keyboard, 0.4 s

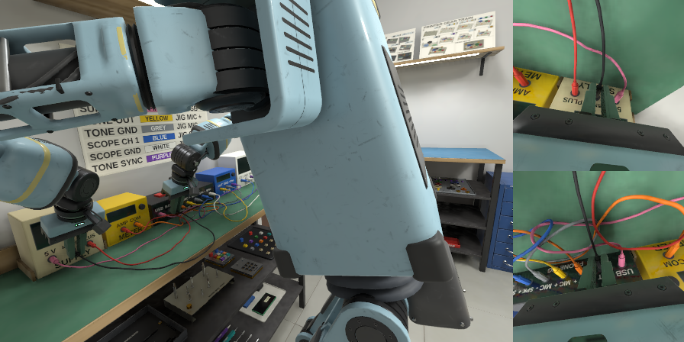R -304 296 795, -36 90 23, -54 0 -84, 11. L -471 296 541, -36 90 24, -55 0 -83, 10. Base. Camera 1143, -1 22 98, 100 6 0

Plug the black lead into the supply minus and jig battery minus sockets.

R> a3 w2 x11 L> a1 f1 w1 x10
